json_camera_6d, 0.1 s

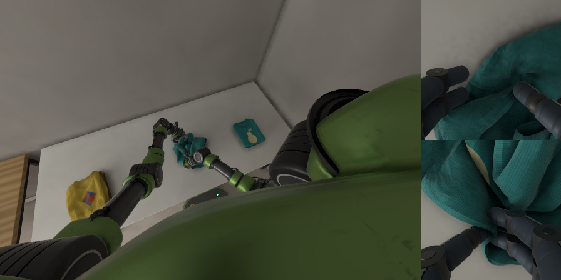R -134 156 945, -13 21 97, 88 -42 21, 0, tips 0 -6 146, 12 6 148, -12 5 146. L -214 -1 1021, -2 38 93, 99 -9 6, 43, tips 0 30 145, 12 -29 147, -12 -29 147. Base. Camera 962, 0 -43 -90
{"right": {"position": [-0.134, 0.156, 0.945], "rotation": [-0.453, -0.882, 0.131, 0.883, -0.422, 0.208], "gripper": 0.000, "thumb": [0.000, -0.006, 0.146], "index": [0.012, 0.006, 0.148], "middle": [-0.012, 0.005, 0.146]}, "left": {"position": [-0.214, -0.001, 1.021], "rotation": [-0.106, -0.921, 0.374, 0.994, -0.091, 0.056], "gripper": 0.043, "thumb": [0.000, 0.030, 0.145], "index": [0.012, -0.029, 0.147], "middle": [-0.012, -0.029, 0.147]}, "base": [0.000, 0.000, 0.000]}

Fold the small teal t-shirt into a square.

{"right": {"position": [-0.134, 0.156, 0.945], "rotation": [-0.452, -0.882, 0.131, 0.883, -0.422, 0.207], "gripper": 0.000, "thumb": [0.000, 0.022, 0.129], "index": [0.012, -0.018, 0.135], "middle": [-0.012, -0.015, 0.135]}, "left": {"position": [-0.215, -0.004, 1.012], "rotation": [-0.132, -0.927, 0.350, 0.991, -0.117, 0.065], "gripper": 0.043, "thumb": [0.000, 0.031, 0.145], "index": [0.012, -0.030, 0.147], "middle": [-0.012, -0.030, 0.147]}, "base": [0.000, 0.000, 0.000]}
